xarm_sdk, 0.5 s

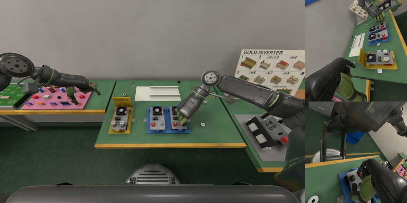R 348 -160 52, -1 1 -100, -67 75 1, 17, tips 17 25 107, 17 69 108, 7 44 74, -10 40 65, -21 39 59. L 419 304 146, 0 0 -100, -58 82 0, 59, tips 15 4 124, 15 -97 125, 7 -44 74, -10 -40 66, -21 -39 59. Base. Head 0 50. Camera 99 1 500, 64 0 -77, 0 -100 0
right.set_servo_cartesian([347.6, -159.9, 52.5, 179.2, 0.2, -138.2])
right.set_gripper_position(152)
right.move_thumb(17.3, 24.5, 106.5)
right.move_index(16.9, 69.3, 108.1)
right.move_middle(6.6, 44.0, 74.1)
right.move_ring(-10.0, 39.9, 65.4)
right.move_little(-21.2, 39.0, 59.0)
left.set_servo_cartesian([419.0, 304.0, 146.2, -179.9, -0.1, -144.7])
left.set_gripper_position(523)
left.move_thumb(14.6, 3.5, 124.1)
left.move_index(14.8, -97.3, 125.1)
left.move_middle(6.6, -43.7, 74.1)
left.move_ring(-10.1, -40.2, 65.7)
left.move_little(-21.4, -39.1, 59.3)
base.move(0.0, 0.0, 0.0)
head.move(-0.1, 50.0)

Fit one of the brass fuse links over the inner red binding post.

right.set_servo_cartesian([408.3, -229.4, 65.1, 179.6, -0.2, -170.3])
right.set_gripper_position(148)
right.move_thumb(17.4, 24.6, 106.5)
right.move_middle(6.7, 44.0, 74.2)
right.move_ring(-10.0, 39.9, 66.2)
right.move_little(-21.1, 39.0, 59.5)
left.set_servo_cartesian([419.0, 303.6, 146.4, -179.9, -0.1, -144.7])
left.set_gripper_position(526)
left.move_thumb(14.7, 4.3, 124.1)
left.move_middle(6.6, -43.8, 73.6)
left.move_ring(-10.1, -40.3, 65.7)
left.move_little(-21.1, -39.0, 59.4)
base.move(0.0, -0.1, 0.0)
